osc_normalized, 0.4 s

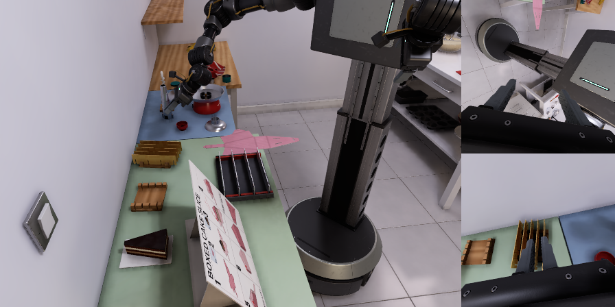R 499 -614 213, 55 -47 -69, -65 -76 0, 13. L 376 202 567, -61 -35 -71, -62 -35 70, 80. Base. Camera 1206 404 851, -59 -55 -59, -67 74 -3

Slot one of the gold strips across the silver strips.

[0.165, -0.223, -0.472, 0.005, -0.007, -0.277, 0.76, 0.000, 0.000, 0.000, 0.000, 0.000, 0.000, -0.46, 0.000, 0.000, 0.000]
